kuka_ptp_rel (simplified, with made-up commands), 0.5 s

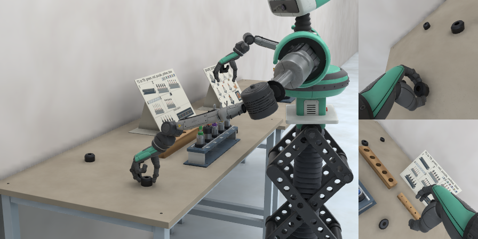R joints 129 118 -114 129 78 -70 9, 357 -421 1061, 0 1 -100, 100 9 0, 58, tips 15 10 124, 24 83 125, 6 83 125, -10 40 66, -22 40 59. L joints 53 62 -73 83 58 -34 25, 548 362 824, -1 1 -100, -99 11 1, 36, tips 15 -20 124, 23 -71 125, 7 -71 125, -10 -41 64, -21 -39 59. Torso joints 321. Base. Camera 87 2038 1473, 19 -95 -24, -98 -20 0

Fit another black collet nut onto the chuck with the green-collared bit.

R: PTP_REL {A1 0.00, A2 0.08, A3 0.01, A4 -0.02, A5 0.03, A6 0.01, A7 -0.09}
R: GRIP(58.4)
L: PTP_REL {A1 -0.06, A2 3.06, A3 2.74, A4 13.18, A5 -12.05, A6 -10.87, A7 19.54}
L: GRIP(20.5)
L: SET_thumb({thumb_x 0.0, thumb_y -4.0, thumb_z -1.2})
L: SET_index({index_x -0.3, index_y 2.5, index_z -0.9})
L: SET_middle({middle_x 0.0, middle_y 2.2, middle_z -0.6})
L: SET_ring({ring_x 0.1, ring_y 0.0, ring_z -4.1})
L: SET_little({little_x 0.1, little_y 0.1, little_z -3.0})
